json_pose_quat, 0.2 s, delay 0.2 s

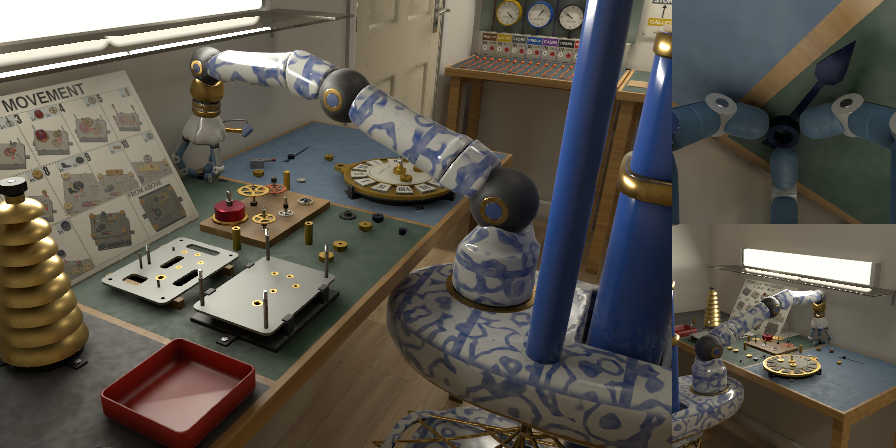R 733 -36 783, 15 0 -99, -21 98 -4, 23, tips 0 -19 132, 17 10 133, -17 10 133. Base. Camera -139 982 1269, 42 -81 -41, -88 -47 2
{"arm": {"position": [0.733, -0.036, 0.783], "rotation": [0.074, -0.106, 0.992, -0.010], "gripper": 0.023, "thumb": [0.000, -0.019, 0.132], "index": [0.017, 0.010, 0.133], "middle": [-0.017, 0.010, 0.133]}, "base": [0.000, 0.000, 0.000]}

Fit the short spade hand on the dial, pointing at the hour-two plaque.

{"arm": {"position": [0.732, -0.036, 0.782], "rotation": [0.072, -0.106, 0.992, -0.010], "index": [0.017, 0.010, 0.132], "middle": [-0.017, 0.010, 0.132]}}
